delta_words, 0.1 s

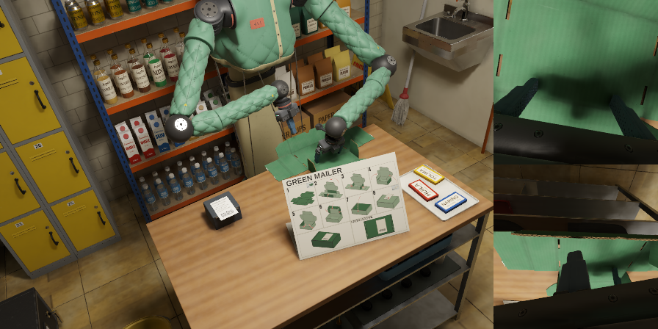R 47 1154 1665, 21 94 -26, 73 3 68, 0. L 188 1241 1559, -15 94 30, 90 0 43, 108. Base. Camera 2058, -9 62 78, 99 15 0

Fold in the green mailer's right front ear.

R left 45 down 12 near 6 tipaway 1 cw 1 tipleft 2 open 1 L left 2 down 14 away 4 tipaway 0 open 1 B500500500
